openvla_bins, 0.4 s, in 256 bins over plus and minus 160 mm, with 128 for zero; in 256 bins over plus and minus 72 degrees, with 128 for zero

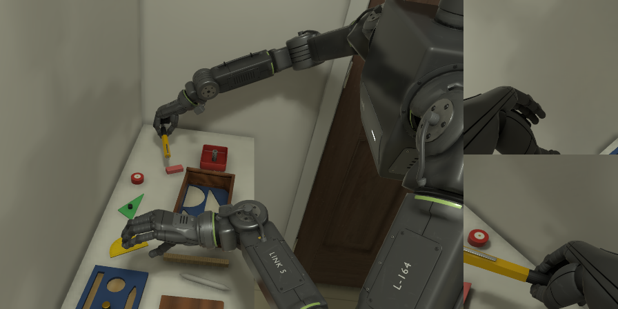R -201 -60 1180, -19 84 51, -98 -15 -11, 0, tips 13 37 102, 20 47 105, 5 45 103, -9 34 51, -18 33 46. L -164 162 712, -73 60 34, 68 62 38, 45, tips 12 -10 105, 18 -68 105, 3 -68 105, -10 -68 102, -24 -71 92. Base. Camera 1516, 12 -81 -57

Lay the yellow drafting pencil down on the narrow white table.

125 117 193 128 132 129 6 128 125 130 128 130 129 127 129 128 128 129 128 129 128 129 128 128 128 128 128 128 143 128 128 128 128 128 128 128 128 128 128 128 128 128 128 128 128 128 128
